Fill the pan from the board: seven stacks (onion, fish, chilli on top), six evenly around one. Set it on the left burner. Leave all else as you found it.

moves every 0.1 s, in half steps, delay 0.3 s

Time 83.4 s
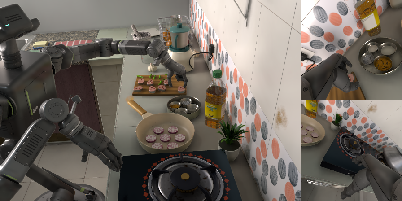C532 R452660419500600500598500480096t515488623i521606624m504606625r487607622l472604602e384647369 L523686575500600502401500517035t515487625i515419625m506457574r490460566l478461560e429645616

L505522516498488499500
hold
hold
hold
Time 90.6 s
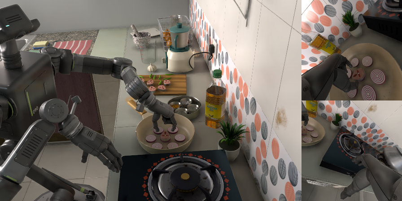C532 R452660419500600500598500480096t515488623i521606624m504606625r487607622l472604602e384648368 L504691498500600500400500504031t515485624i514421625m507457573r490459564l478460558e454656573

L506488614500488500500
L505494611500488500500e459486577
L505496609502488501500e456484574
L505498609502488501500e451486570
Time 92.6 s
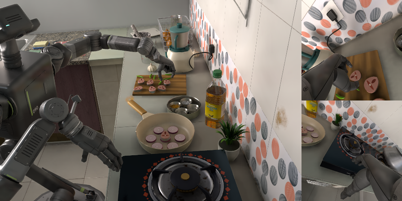C532 R452660419500600500598500480096t515488623i521606624m504606625r487607622l472604602e384648369 L510691607500600499407500463032t515485624i514421625m507457574r490460566l479461559e413640627

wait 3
L499496496
hold
hold
L499498497
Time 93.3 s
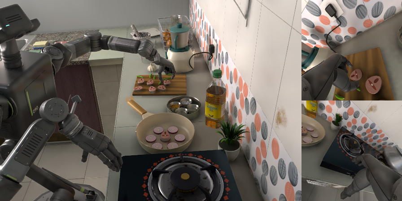C532 R452660419500600500598500480096t515488623i521606624m504606625r487607622l472604602e384648369 L510693609500600500407500462032t515485624i514421625m507457574r490460566l479461559e413640627

hold
L497500497t500497500i500503500
L496514499t500495500i500505500
L498528499i500505500
L498526499t500495500i500505500
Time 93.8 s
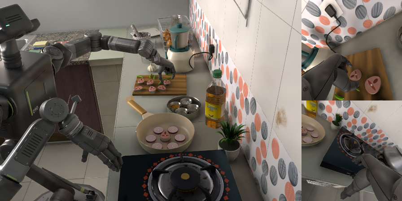C532 R452660419500600500598500480096t515488623i521606624m504606625r487607622l472604602e384648369 L510693608500600500407500462032t515485624i514421625m507457574r490460566l479461559e413640627

L498514499t500496500i500505500
Lt500496500i500505500
Lt500496500i500505500
Lt501498499i501503499
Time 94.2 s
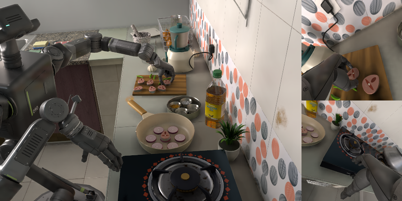C532 R452660419500600500598500480096t515488623i521606624m504606625r487607622l472604602e384648369 L510698608500600500407500462023t515480624i515427625m507457574r490460566l479461559e413641627

Lt500498499i501503499m500500498r500500498l500500499
Lm500500497l500500498
L499496497t500497500r500500497l500500498
L499490497r500499498l500500498
L499478497
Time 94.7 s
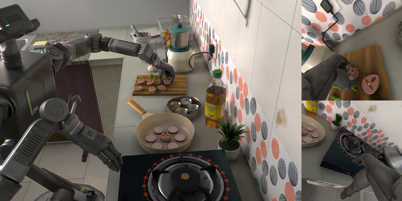C532 R452660419500600500598500480096t515488623i521606624m504606625r487607622l472604602e384648369 L510698608500600500407500462021t515479624i515429625m507457573r490460566l479461559e413641627

L498462499
L498450499
L498462499
hold
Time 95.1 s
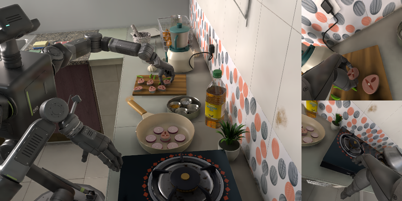C532 R452660419500600500598500480096t515488623i521606624m504606625r487607622l472604602e384648369 L510697608500600500407500462021t515478624i515429625m507457571r490459563l479460557e413641627

hold
hold
hold
L495486471500506500500
